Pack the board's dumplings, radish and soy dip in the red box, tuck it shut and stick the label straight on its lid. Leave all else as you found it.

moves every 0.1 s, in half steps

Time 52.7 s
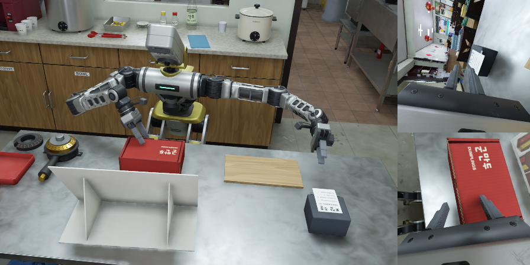C532 R453709561551580469492469405072e371698613 L616687508485521403501598521023e597687627

R500470502 L500500500
R502444500
R502426502500500500486
R490432492502506494500
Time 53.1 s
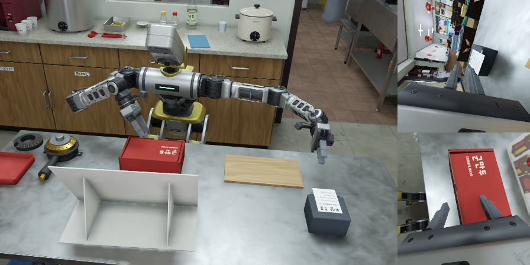C532 R453699562551581470492470405072e373692611 L616687508486521403501598521023e597687627

R477452477505518486471
R468470464507524478500
R466474462509526476486
R466474462509526476500
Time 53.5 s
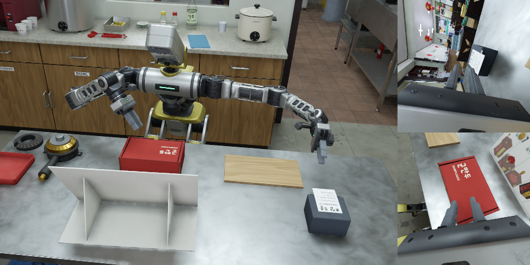C532 R447690555556575465473477406029e371690613 L616687508486521403501598521023e597687627

R466472462509526476486
R466472462509526476500
R466472462507528476485
R466472462507528478500
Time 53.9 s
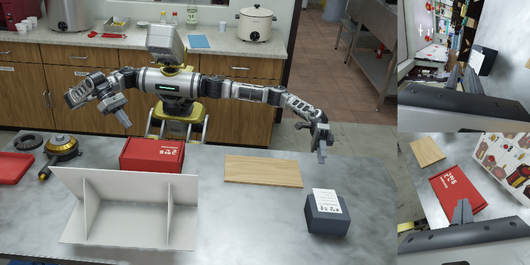C532 R441685548561568460455488412001e369691614 L616687508486521403501598521023e597687627

R464472462509526478500
R473480473507518482500
R489492487502508492500
hold
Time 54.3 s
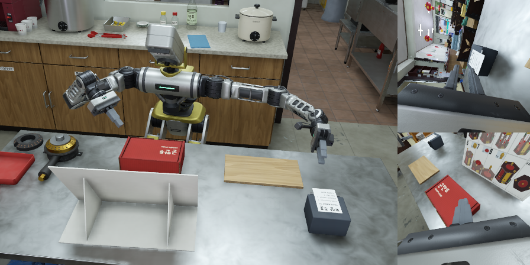C532 R434680542563562453440500420000e368691615 L616687508486521403501598521023e597687627

hold
hold
L503532482
L504566464
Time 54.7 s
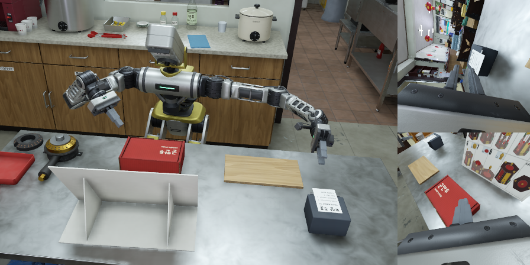C532 R434680542563562453440500420000e369690615 L616688508486521403501598521023e597687626

L506582456
L506572456500500500497
L502548452
L494526452
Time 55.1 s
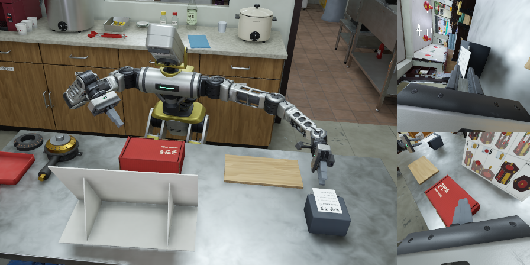C532 R435680542563562453440500420000e369690615 L617704497485521403501598521020e591690614

L494512462
L497506474500500500500
L499502488
hold
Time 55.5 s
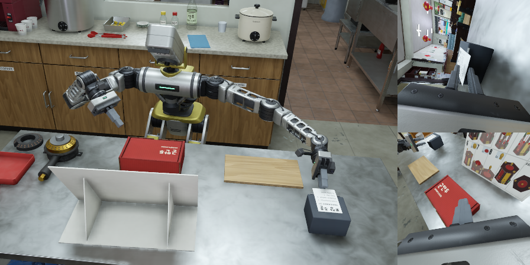C532 R434680542563562453440500420000e369690615 L616706491485521403501598521020e585691604

hold
L502500500500500500496
hold
L500500500500500500496
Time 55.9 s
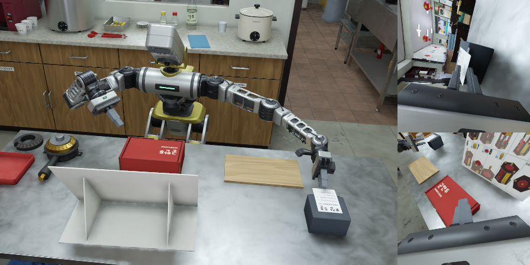C532 R434680542563562453440500420000e369690615 L616706491485521403501598521016e585691604

L500500500500500500496
L500500500500500500496
L498500500500500500497
hold
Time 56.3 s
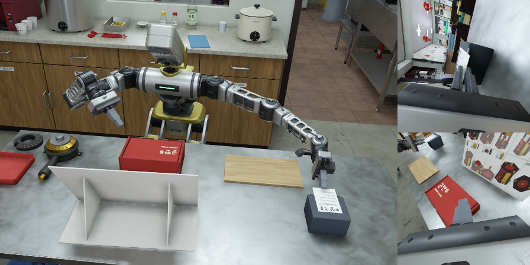C532 R434680542563562453440500420000e369690615 L616706491485521403501598521007e585691604

L502500500500500500497
hold
hold
hold
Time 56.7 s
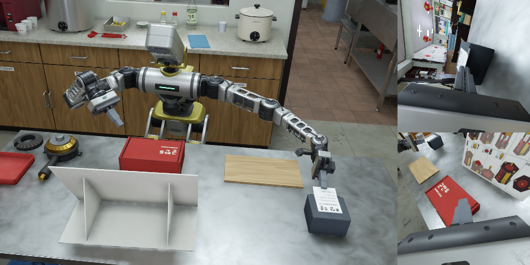C532 R434680542563562453440500420000e369690615 L616706491485520403501598520000e585691604

hold
hold
hold
hold
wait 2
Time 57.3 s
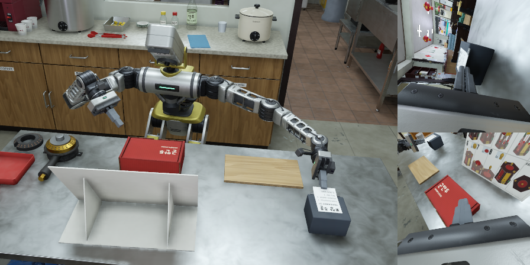C532 R434680542563562453440500420000e369691615 L616706491485520403501598520001e585691604

hold
L504492508502498498500
L503478520
L500460536
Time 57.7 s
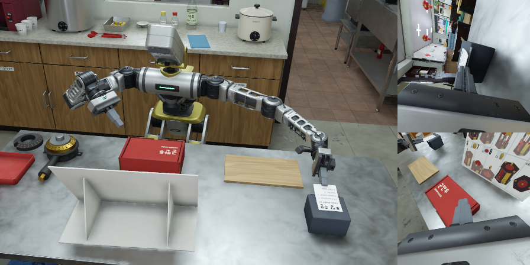C532 R435680542563562453440500420000e369691615 L616703494486521403502598521000e588690608

L490452544
L469454551
L451456558
L435458561
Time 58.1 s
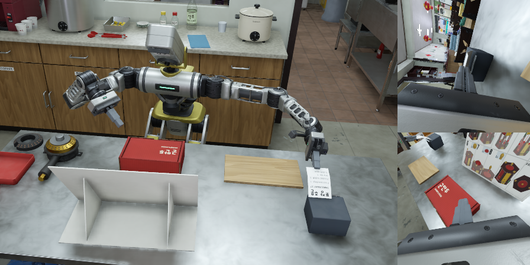C532 R434680542563562453440500420000e369691615 L609693505486521403502598521000e597687625

L425458562
L415464558
L407472550
L402486539
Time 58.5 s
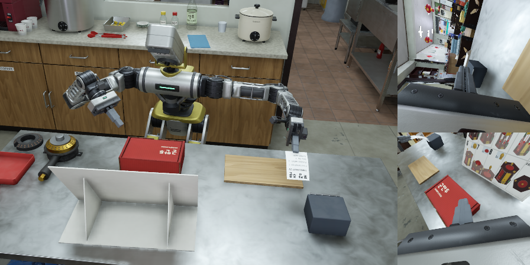C532 R434680542563562453440500420000e369691615 L594686516486521403502598521000e600689640

Re502500500 L398496529e503508518
L397500523e500508506
L399502521
L399500521
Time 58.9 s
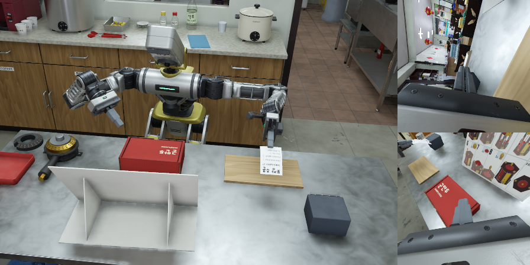C532 R434680542563562453440500420000e369691615 L569686523486521403502598521000e601690642

L399502521
L399502519
L399502517
L399502517
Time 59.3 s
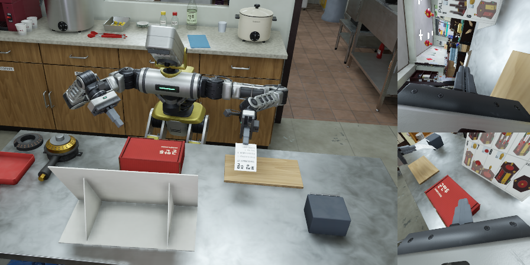C532 R434680542563562453440500420000e369691615 L550686526486521403502598521000e600689636

L399502517e487482445
L399504517e479476437
L399504515e473474429
L399502515e466476420
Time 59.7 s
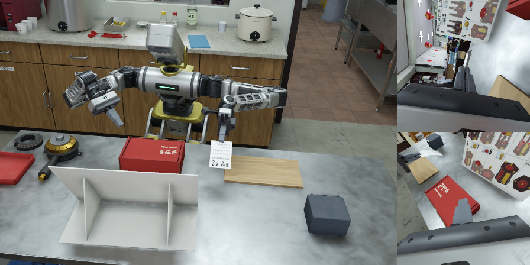C532 R434680542563562453440500420000e368690615 L525687531486521403502598521000e596685623

L397502517e458474416
L397502517e448470413
R500498500 L399502519
L399504521
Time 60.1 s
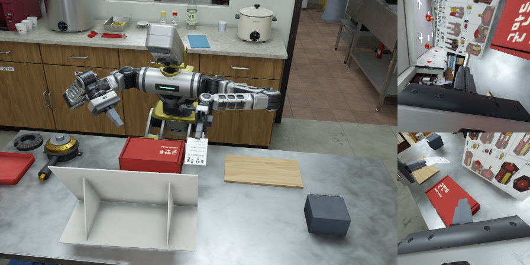C532 R434680542563562453440500420000e368690615 L503687535486521403502598521000e584679604

L399504525
L400500531
L400502539e399472435
L412504538500502500500
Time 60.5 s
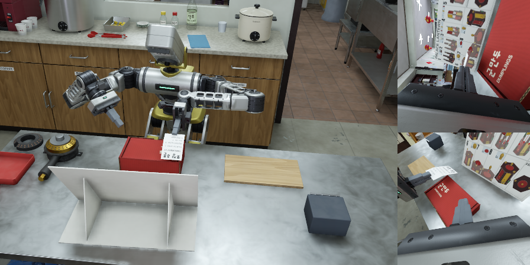C532 R434680542563562453440500420000e368690615 L481688542486521403502598521000e564674588

L430502533
L445500527e435486475
L449502526e437470485
L436502531e418448492
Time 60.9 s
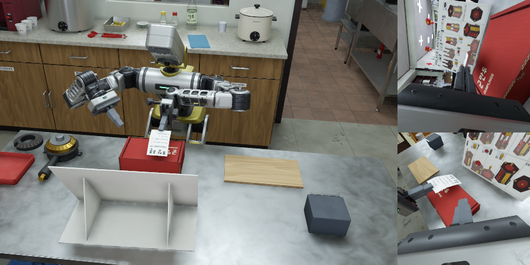C532 R435680542563562453440500420000e368690615 L469688548485521403502598521000e548669582

L414502542e390434499
L426502536e406444505
L467502518e455466510
Le492482508
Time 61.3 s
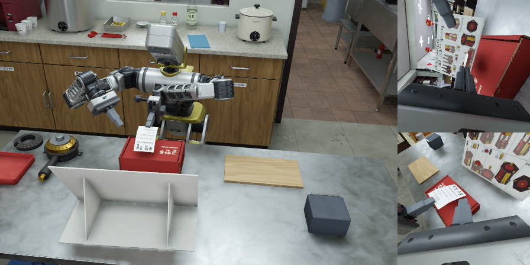C532 R434680542563562453440500420000e368690615 L457689554485521403502598521000e531658583

hold
hold
hold
R539524488 L500520504e492500500
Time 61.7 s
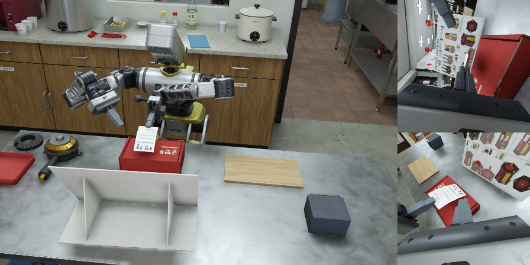C532 R434680542563562453440500420000e368690615 L457689554485521403502598521000e531657583

R575546476 L500540508498498502500e478494501
R593558473 L500550504e472492503
R585558474 L500546502e472492505
R565574481 L500538502e480492503
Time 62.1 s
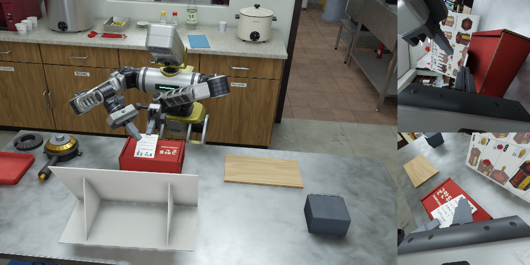C532 R454693536563562453440500420000e377694609 L457699555486520403501598520000e525656584

R539586488 L500526500e486494503
R516568495 Le494496502
R506538498 L500502500502500500513
R500514500
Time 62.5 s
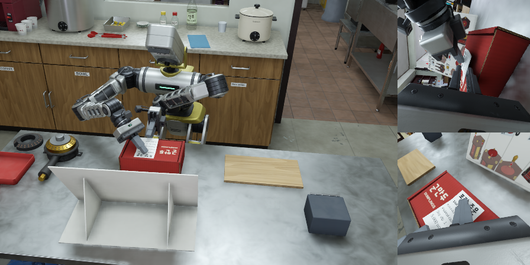C532 R457704534563561452440500420000e379701609 L457701555486521403501598521013e524655584

hold
R498508500
hold
hold
L500498510e494490506
